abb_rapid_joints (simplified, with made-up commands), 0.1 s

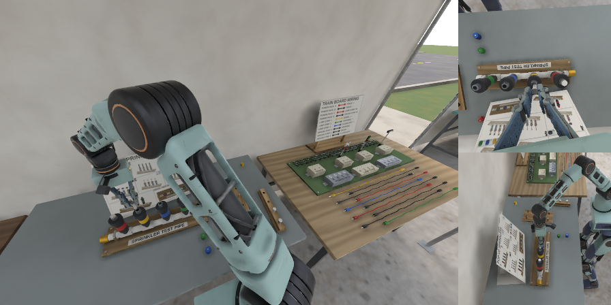R joints -33 35 8 86 -5 60 30, 461 349 233, 0 1 -100, -20 98 1, 16. Torso joints 407. Base. Camera 1 106 755, 74 -27 -62, -34 -94 0
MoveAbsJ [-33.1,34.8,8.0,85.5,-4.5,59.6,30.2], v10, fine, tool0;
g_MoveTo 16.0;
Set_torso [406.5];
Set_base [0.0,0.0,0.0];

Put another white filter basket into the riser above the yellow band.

MoveAbsJ [-33.0,35.2,7.9,86.3,-4.6,58.5,30.0], v50, fine, tool0;
g_MoveTo 12.4;
Set_base [-0.1,-0.1,0.0];
